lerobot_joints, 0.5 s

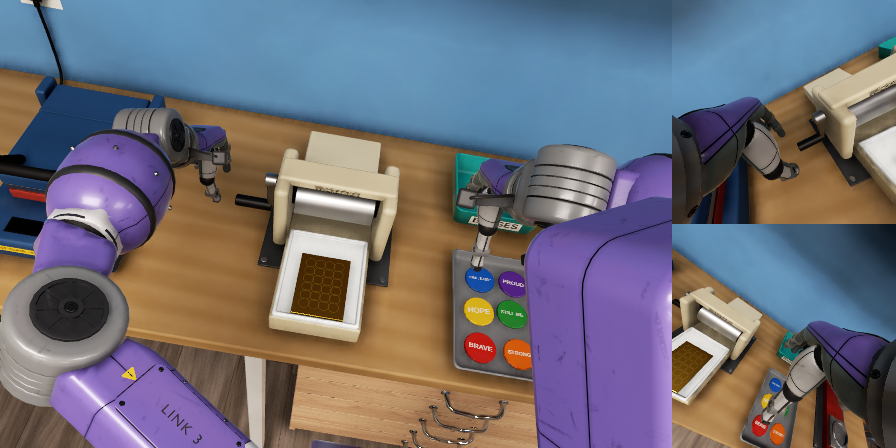R joints 144 13 -82 99 -103 97 -95, 492 65 292, 0 0 -100, 100 0 0, 96, tips 15 -12 123, 21 106 124, 4 106 125, -13 107 122. L joints -23 117 40 71 123 -43 -3, 609 443 151, 0 -17 -98, -100 0 -1, 32, tips 15 -14 124, 15 -79 126, 6 -44 74, -10 -40 66. Torso joints 363. Camera 54 255 820, 60 -1 -80, 13 -99 11
{"right_j1.pos": 144.3, "right_j2.pos": 12.7, "right_j3.pos": -81.7, "right_j4.pos": 99.4, "right_j5.pos": -102.6, "right_j6.pos": 97.1, "right_j7.pos": -95.1, "right_grip.pos": 100, "right_thumb_x.pos": 14.9, "right_thumb_y.pos": -12.0, "right_thumb_z.pos": 123.1, "right_index_x.pos": 21.1, "right_index_y.pos": 105.6, "right_index_z.pos": 124.2, "right_middle_x.pos": 3.9, "right_middle_y.pos": 106.3, "right_middle_z.pos": 125.3, "right_ring_x.pos": -12.6, "right_ring_y.pos": 106.7, "right_ring_z.pos": 121.6, "left_j1.pos": -22.6, "left_j2.pos": 116.9, "left_j3.pos": 40.2, "left_j4.pos": 71.4, "left_j5.pos": 122.5, "left_j6.pos": -42.8, "left_j7.pos": -3.3, "left_grip.pos": 33, "left_thumb_x.pos": 15.1, "left_thumb_y.pos": -14.5, "left_thumb_z.pos": 124.2, "left_index_x.pos": 15.1, "left_index_y.pos": -79.0, "left_index_z.pos": 125.7, "left_middle_x.pos": 6.4, "left_middle_y.pos": -43.5, "left_middle_z.pos": 74.2, "left_ring_x.pos": -9.8, "left_ring_y.pos": -40.4, "left_ring_z.pos": 66.0, "t1.pos": 362.6}

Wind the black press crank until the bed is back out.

{"done": true}
